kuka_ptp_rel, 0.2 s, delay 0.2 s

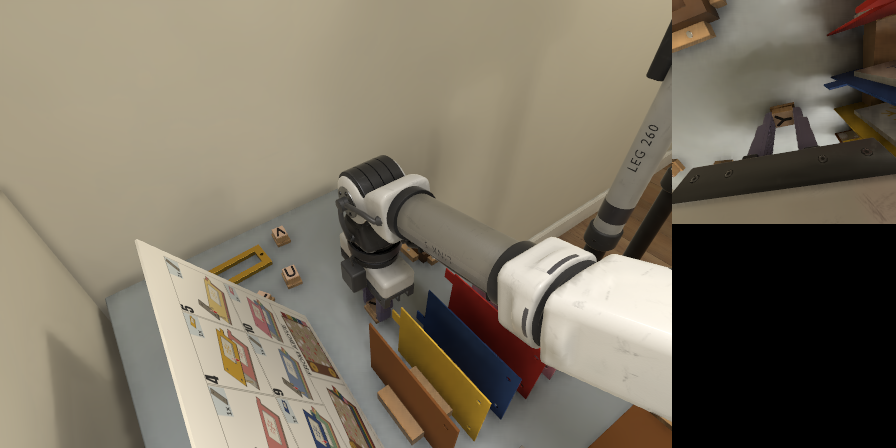R joints -24 97 102 118 90 76 91, 597 -234 822, -1 0 -100, 6 100 0, 26. Torso joints 618. Base. Camera 812 63 1350, -34 -63 -70, -83 55 -8

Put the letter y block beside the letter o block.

PTP_REL {A1 0.44, A2 1.35, A3 -1.66, A4 1.60, A5 -1.57, A6 0.69, A7 -12.40}
GRIP(0.0)
